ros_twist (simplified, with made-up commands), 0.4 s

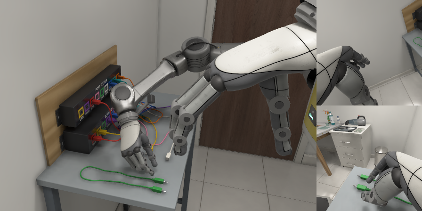R 589 46 44, -57 9 -82, 16 99 0, 11, tips 15 31 134, 16 70 135, 7 47 80, -11 43 71. L 462 403 396, 0 0 -100, -100 0 0, 104, tips 9 10 133, 25 -112 135, 6 -113 135, -11 -113 131. Base. Camera 535 696 585, 6 -89 -46, -100 -8 4

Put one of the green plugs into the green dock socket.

right_twist: {linear: {x: -0.019, y: 0.024, z: -0.030}, angular: {x: 0.00, y: 0.00, z: 0.00}}
right_gripper: {position: 0.011}
right_thumb: {thumb_x: 0.000, thumb_y: 0.000, thumb_z: 0.000}
right_index: {index_x: 0.000, index_y: 0.000, index_z: 0.000}
right_middle: {middle_x: 0.000, middle_y: 0.000, middle_z: 0.000}
right_ring: {ring_x: 0.000, ring_y: 0.000, ring_z: 0.000}
left_twist: {linear: {x: 0.000, y: 0.000, z: 0.000}, angular: {x: 0.00, y: 0.00, z: 0.00}}
left_gripper: {position: 0.104}
left_thumb: {thumb_x: 0.000, thumb_y: 0.000, thumb_z: 0.000}
left_index: {index_x: 0.000, index_y: 0.000, index_z: 0.000}
left_middle: {middle_x: 0.000, middle_y: 0.000, middle_z: 0.000}
left_ring: {ring_x: 0.000, ring_y: 0.000, ring_z: 0.000}
cmd_vel: {linear: {x: 0.000, y: 0.000}, angular: {z: 0.000}}
